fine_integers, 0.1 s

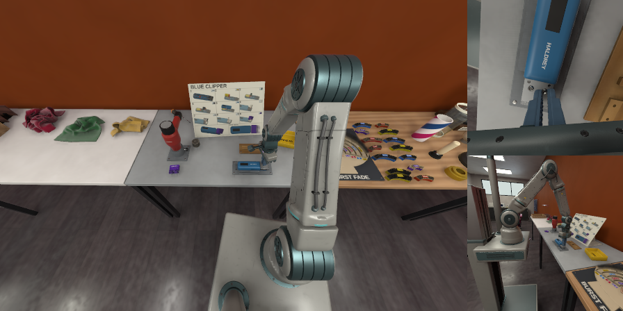R 475 76 40, 1 0 -100, 89 45 0, 7. Base. Camera -4 162 730, 58 9 -81, 16 -99 0
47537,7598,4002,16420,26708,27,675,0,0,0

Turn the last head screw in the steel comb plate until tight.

47604,7639,3993,15052,27501,31,0,-3,0,1
